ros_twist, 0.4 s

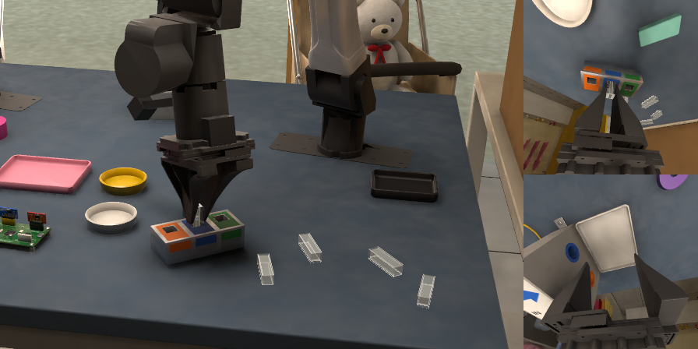R 395 -295 120, 2 -3 -100, -5 100 -3, 75. L 396 207 44, 19 18 -97, -72 70 -1, 12. Camera 1201 522 485, -87 -26 -42, -30 95 3

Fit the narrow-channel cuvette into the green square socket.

right_twist: {linear: {x: 0.000, y: 0.000, z: 0.000}, angular: {x: 0.00, y: 0.00, z: 0.00}}
right_gripper: {position: 0.075}
left_twist: {linear: {x: -0.001, y: 0.000, z: 0.015}, angular: {x: 0.00, y: 0.01, z: 0.00}}
left_gripper: {position: 0.010}
